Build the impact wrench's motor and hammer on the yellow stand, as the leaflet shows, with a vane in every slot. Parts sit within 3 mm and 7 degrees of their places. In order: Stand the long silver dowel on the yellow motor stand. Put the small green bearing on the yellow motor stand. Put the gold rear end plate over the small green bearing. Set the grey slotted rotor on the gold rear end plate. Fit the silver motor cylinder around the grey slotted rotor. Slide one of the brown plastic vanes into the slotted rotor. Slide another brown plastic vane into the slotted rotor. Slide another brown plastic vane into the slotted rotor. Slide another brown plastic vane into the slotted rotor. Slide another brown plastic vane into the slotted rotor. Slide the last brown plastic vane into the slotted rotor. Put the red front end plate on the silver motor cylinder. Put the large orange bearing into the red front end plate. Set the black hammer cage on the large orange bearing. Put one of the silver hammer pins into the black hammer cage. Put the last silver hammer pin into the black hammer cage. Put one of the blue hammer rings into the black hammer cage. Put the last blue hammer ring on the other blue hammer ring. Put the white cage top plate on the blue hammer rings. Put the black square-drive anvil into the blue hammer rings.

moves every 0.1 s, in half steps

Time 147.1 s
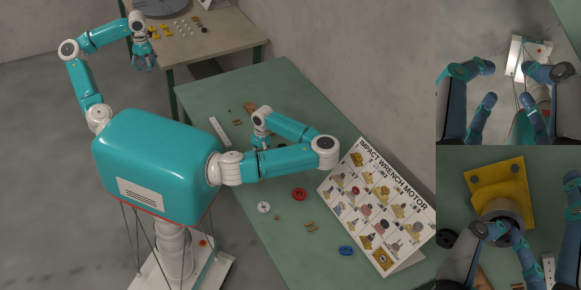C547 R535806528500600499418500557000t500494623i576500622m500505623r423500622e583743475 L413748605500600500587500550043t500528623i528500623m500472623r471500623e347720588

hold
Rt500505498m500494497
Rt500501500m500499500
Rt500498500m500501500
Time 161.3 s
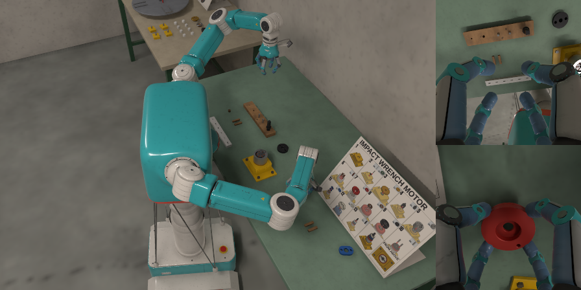C547 R575823494500600500402500521054t500466623i534500623m500534623r466500623e544761428 L544748599500600500586500450043t500528623i528500623m500472623r471500623e497720648

R475460522500538500500e506478511
R463462535500558500500
R451454547500578500500
R444450552500588500500
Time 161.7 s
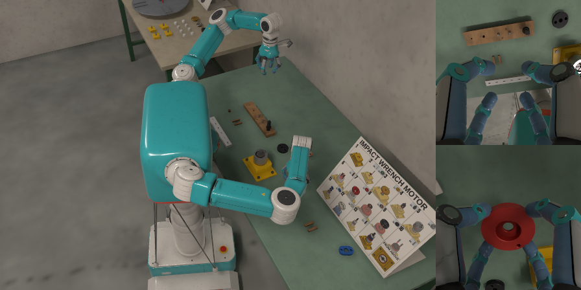C547 R568814501500600500420500560054t500466623i534500623m500534623r466500623e546758432 L544748599500600500586500450043t500528623i528500623m500472623r471500623e497720648

R444448554500594500500
R443448557500596500500
R443448557500596500500e508474545
R443450557500596500500e506472548
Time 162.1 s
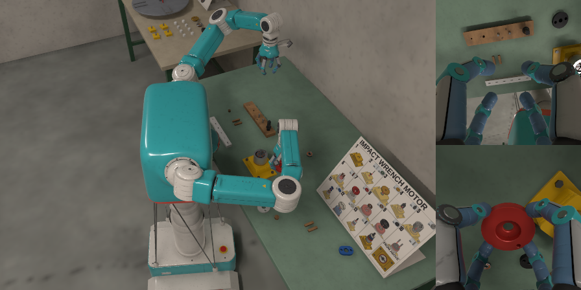C547 R556803513501600500477501597054t500466623i534500623m500534623r466500623e547753441 L544748599500600500586500450043t500528623i528500623m500472623r471500623e497720648

R443450557502596502500e505474550
R444454554502592502500
R448460550500586500500
R455468542500576500500
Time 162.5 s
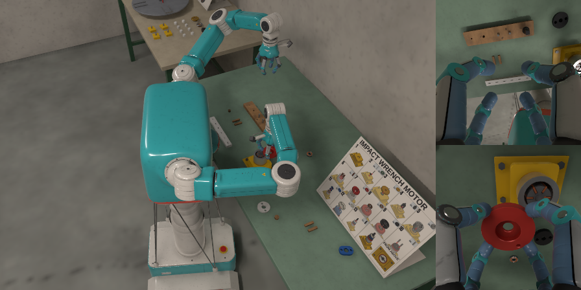C547 R544794524500600500543500590054t500466623i534500623m500534623r466500623e548748452 L544748599500600500586500450043t500528623i528500623m500472623r471500623e497720647

R461474535500562500500
R470492527500548500500 L496496501
R477514522500538500500
R486528513500524500500
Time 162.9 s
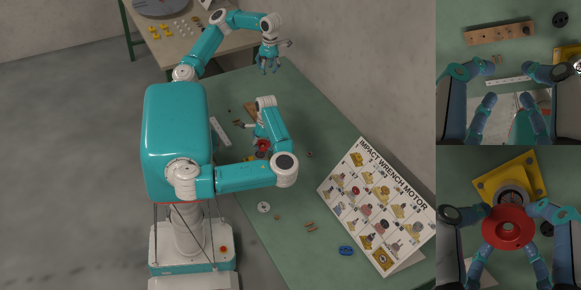C547 R537793530500600500574500568054t500466623i534500623m500534623r466500623e547747459 L544748600500600500586500450043t500528623i528500623m500472623r471500623e497720648

R493526505500510500500
R496514501
R498502500502500500500
R498498500
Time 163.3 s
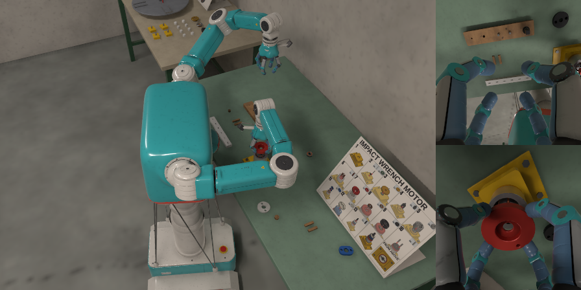C547 R536797531500600500577500564054t500466623i534500623m500534623r466500623e547749460 L544748600500600500586500450043t500528623i528500623m500472623r471500623e497720648

hold
hold
hold
R500498498498502500500
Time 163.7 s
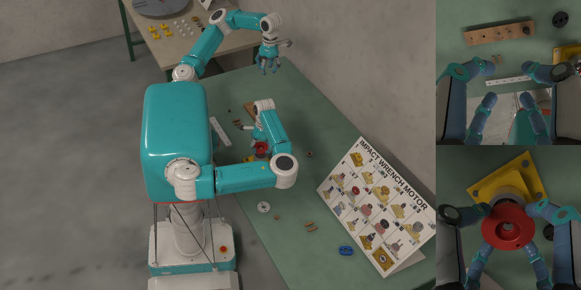C547 R537798531500600500577499564054t500466623i534500623m500534623r466500623e547749460 L544748600500600500586500450043t500528623i528500623m500472623r471500623e497720648

R500500498
R498502500
R498508500
R498510498
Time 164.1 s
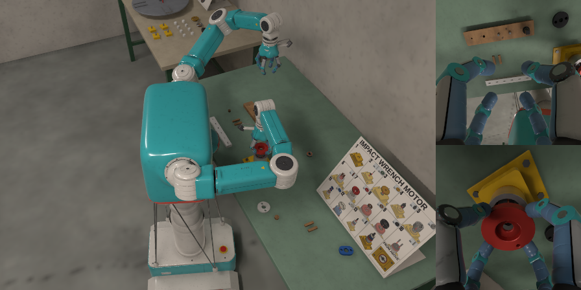C547 R537799531500600500577500563054t500466623i534500623m500534623r466500623e547750460 L544748599500600500586500450043t500528623i528500623m500472623r471500623e497720648

R498510498
R498508500
R498510500i484500495m499483495
R498510500m499483495
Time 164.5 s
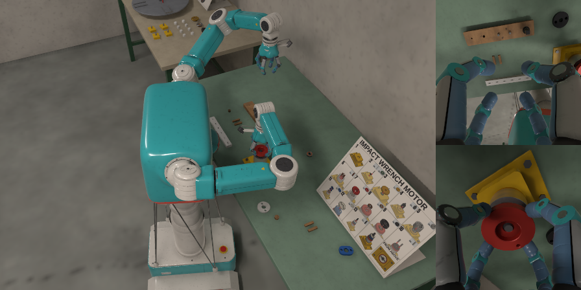C547 R537802531500600500577500563054t500466623i534500623m500534623r466500623e547752460 L544748600500600500586500450043t500528623i528500623m500472623r471500623e497720648

R498510500m499483495
R498510500m499483495
R498510500m499483495
R498508500m499483495
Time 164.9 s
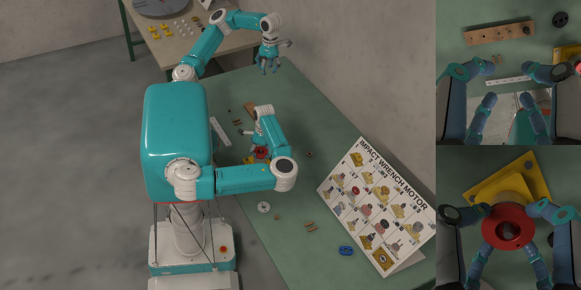C547 R537805531500600500577500563054t500466623i534500623m500534623r466500623e547754460 L544748599500600500586500450043t500528623i528500623m500472623r471500623e497720648

Rm499483495
R498498500m498483495
Rm498483495
Rm498483495
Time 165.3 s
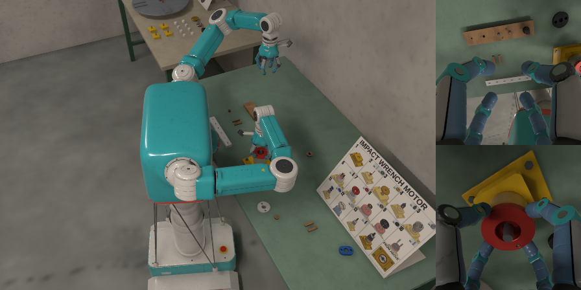C547 R537806531500600500577500563054t500466623i533500623m500534623r466500623e547754460 L544748599500600500586500450043t500528623i528500623m500472623r471500623e497720648

Rm498483495 Lt500501500i501500500m500499500
Rm498483495 Lt500507502i510500502m500493502r490500502
Rm498483495 Lt500521504i531500503m500479504r471500503
Rm498483495 Lt500532502i554500494m500465502r449500495
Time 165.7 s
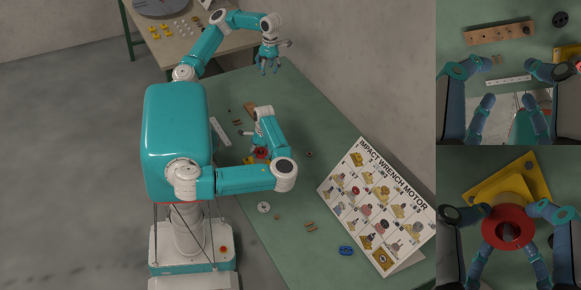C547 R537806531500600500577500563054t500466623i533500623m500534623r466500623e547754460 L544748599500600500586500450057t500536625i538500626m500465625r462500626e497720648

Rm498483495 Lt500536498i552500488m500463498r444500485
Rm498483495 Lm500473496r459500483
Rm498483495 Lt500514497
Rm498483495 Li511500492r491500493
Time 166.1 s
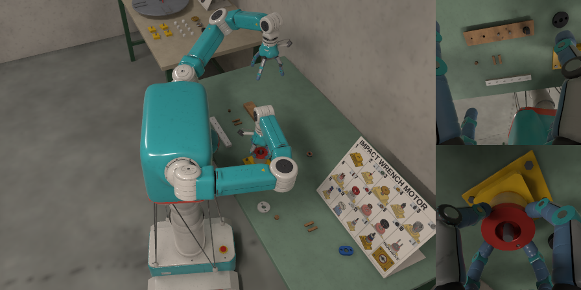C547 R537806531500600500577500563054t500466623i533500623m500534623r466500623e547754460 L544748599500600500586500450126t500571624i588500615m500429624r408500612e497720648

Rm498483495 Li508500493r497500497
Rt500509498i488500497m499487497r513500497 Lt500495500m500504500r497500497
Rt500503499i496500499m499495499r505500499 Lt500487500m500512500r498500498
Rt500499500i501500500m500501500r499500500
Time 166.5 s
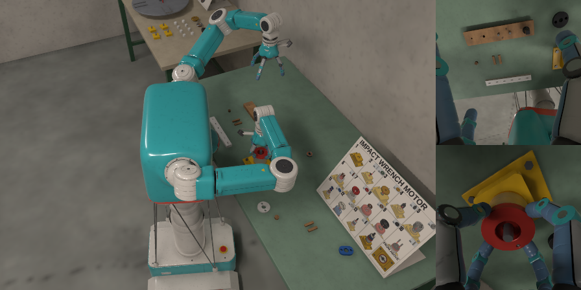C547 R537806531500600500577500563055t500466623i534500623m500534623r465500623e547754460 L544748599500600500586500450121t500567624i593500611m500432624r405500609e497720648

Rt500498500i502500500m500502500r498500500 Lt500490499m500510499
Rt500497500i503500500m500503500r497500500 Lt500493499m500510499
Rt500497500i503500500m500503500r497500500 Lt500495500m500511500
Lt500495500m500512500
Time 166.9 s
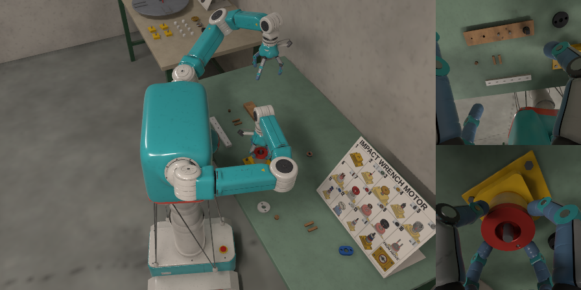C547 R537806531500600500577500563061t500463623i537500623m500537623r462500623e547754460 L544748599500600500586500450096t500556623i593500612m500446623r404500609e497720648

Rt500498500i503500500m500502500 Lt500495500m500513499
Lt500493500m500512496
Rr499500500 Lt500492500m500512492
Rm500501500 Lt500492500m500513489
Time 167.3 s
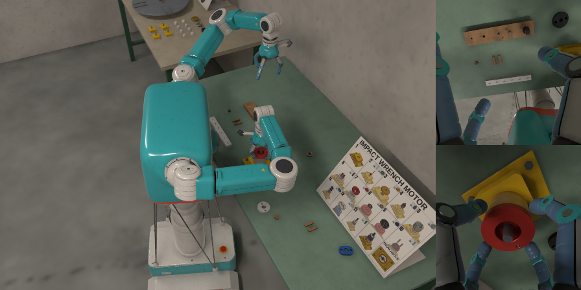C547 R537806531500600500577500563064t500461623i539500623m500539623r461500623e547754460 L544748599500600500586500450077t500550623i593500612m500459621r404500609e497720648

Lt500492498m500512492
Lt500492495m500507495
Lt500490492
Lt500488490m500503499
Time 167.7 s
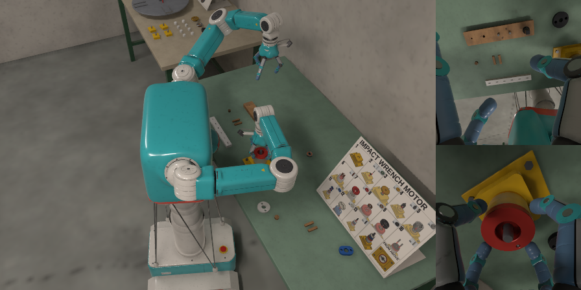C547 R537806531500600500577500563065t500461623i539500623m500539623r461500623e547754460 L544748599500600500586500450052t500538619i593500612m500472611r404500609e497720648

Lt500489493
Lt500493498m500504499
Lt500495500i502500499m500514493r503500503
Lt500504501i504500497m500501500r499500500
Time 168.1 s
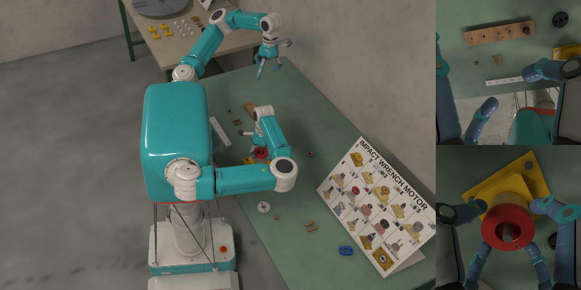C547 R537806531500600500577500563065t500461623i539500623m500539623r461500623e547754460 L544748599500600500586500450039t500527613i593500612m500475611r404500609e497720648

Lt500501498
Lt500499498
Lm500496502
R498494498
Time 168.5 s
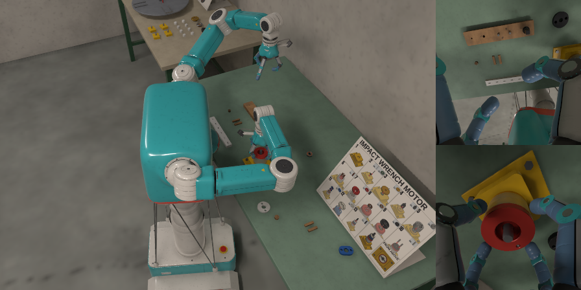C547 R537806531500600500577500563065t500461623i539500623m500539623r461500623e547754460 L544748599500600500586500450038t500527611i595500610m500475611r405500610e497720648

R498484498
R500470498 L500498498
R501446494 L503504495
R502428486 L508512488
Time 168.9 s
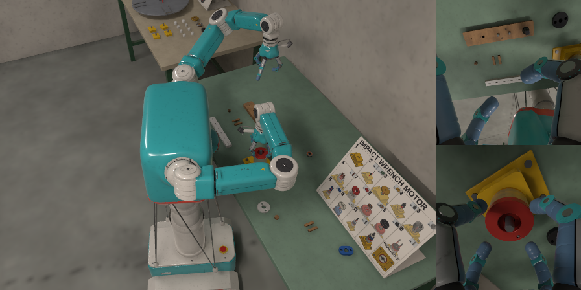C547 R537800530500600500577500563065t500461623i539500623m500539623r461500623e547751459 L545749599500600500586500450038t500526611i595500610m500474611r405500610e497720647

R506426464500500502500 L520528476
R512432441 L534544464
R518436418500500500500 L546560451
R520440405e492462406 L553570442
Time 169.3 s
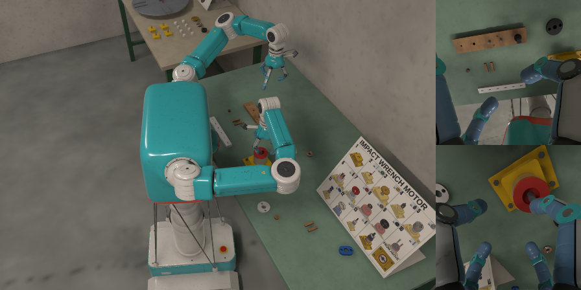C547 R540785519500600500577500563065t500461623i539500623m500539623r461500623e548744448 L552758592500600500586500450038t500526611i595500610m500474611r405500610e505724643

R521442399e480442398 L555574440
R521440397e472446397 L557576440500498498500
R521442397 L557578440
R523440397e457460406 L557576440
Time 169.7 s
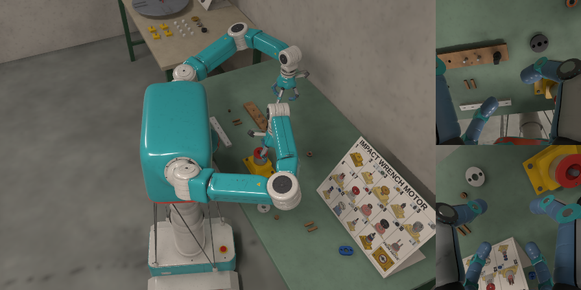C547 R545774497500600500577500563065t500461623i539500623m500539623r461500623e543734426 L565775579500600500587500450038t500526611i595500610m500474611r405500610e518731633

R523440397500500500500e450458411 L557576440502500498500
R519440399e447466418 L555574442
R521442399e441462427 L555574442
R522444401e442470435 L557576441
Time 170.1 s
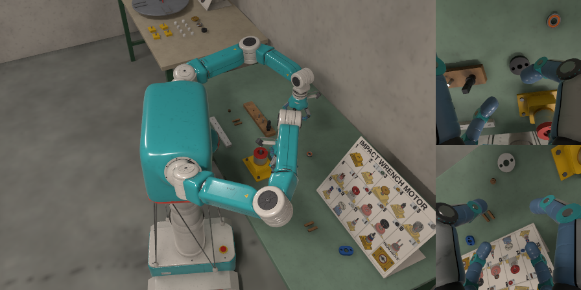C547 R551761475500600500577500563065t500461623i539500623m500539623r461500623e531725407 L578792566500600500587500450038t500526611i595500610m500474611r405500610e528740619

R520446405e448482446 L557576440
R518448414e450478456 L555572442
R516456426e456478467 L550572447
R511466443 L541568456
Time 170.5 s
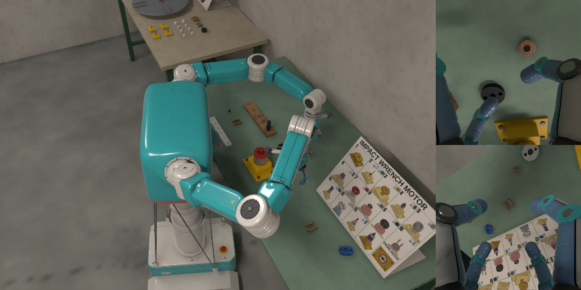C547 R555751456500600500577500563065t500461623i539500623m500539623r461500623e520721397 L590809554499600500587501451038t500526611i595500610m500474611r405500610e535750600

R508478462 L527562471
R504484477e486492492 L514552485
R500490490 L505536495
L500520498500498498500
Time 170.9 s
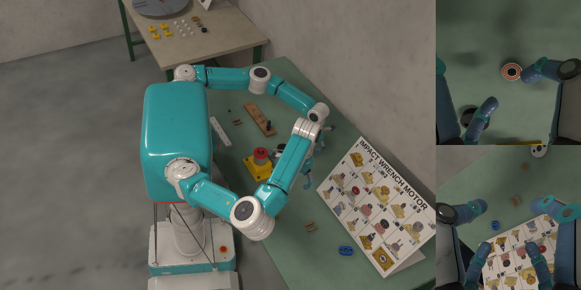C547 R557748450500600500577500563065t500461623i539500623m500539623r461500623e517719395 L594821549499600500587500451038t500526611i595500610m500474611r405500610e536757591

L498508500
hold
hold
hold
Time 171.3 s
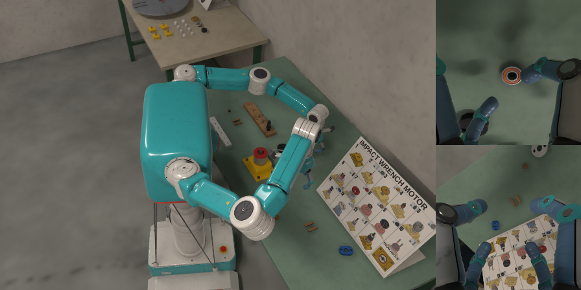C547 R557748450500600500577500563065t500461623i539500623m500539623r461500623e517719395 L594823549500600500587500451038t500526611i595500610m500474611r405500610e536758591

L499500496500510500500
L499508492502518500500
L499518492502516500500
L500526498500510498500
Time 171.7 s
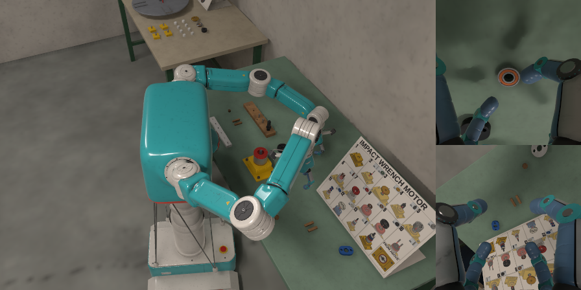C547 R557748450500600500577500563065t500461623i539500623m500539623r461500623e517719395 L594824548500600500583500444038t500526611i595500610m500474611r405500610e536759589

L498524500
L498518500
L498508498
hold
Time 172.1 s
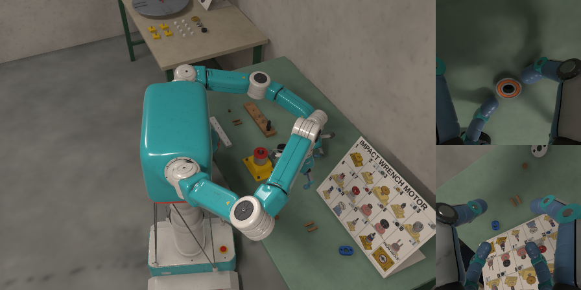C547 R557748450500600500577500563065t500461623i539500623m500539623r461500623e517719395 L594830548501600500581499442038t500526611i595500610m500474611r405500610e535762589

hold
hold
Lt500496500m500504500
Lt500495500m500505500
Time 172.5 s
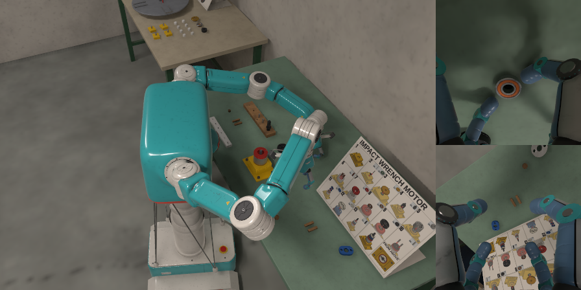C547 R557748450500600500577500563065t500461623i539500623m500539623r461500623e517719395 L594830548501600500582499442037t500525611i595500610m500475611r405500610e535762589

Lt500495500m500505500
Lt500496500m500505500
Lm500505500
Lt500497500m500505500
